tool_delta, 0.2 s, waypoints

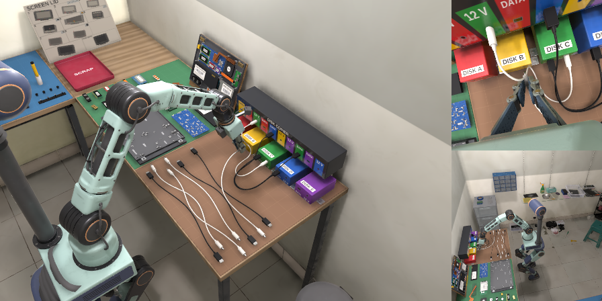R 43 1028 1100, 28 94 21, 60 0 -80, 10. Base. Camera 1082, -1 69 72, 100 1 0

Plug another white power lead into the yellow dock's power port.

R503503504500500500490 B500500500
